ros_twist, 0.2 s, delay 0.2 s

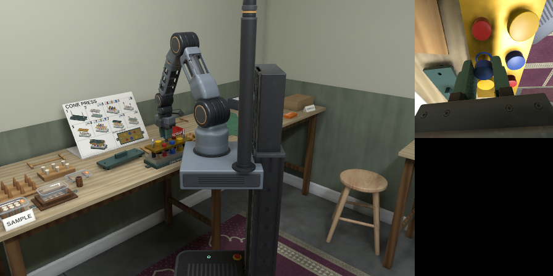R 293 -303 126, 0 0 -100, -79 61 0, 26. Base. Camera 59 1339 733, 1 -93 -35, -100 -1 -1

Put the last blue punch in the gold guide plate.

twist: {linear: {x: 0.000, y: 0.000, z: -0.023}, angular: {x: 0.00, y: 0.00, z: 0.00}}
gripper: {position: 0.000}
cmd_vel: {linear: {x: 0.000, y: 0.000}, angular: {z: 0.00}}
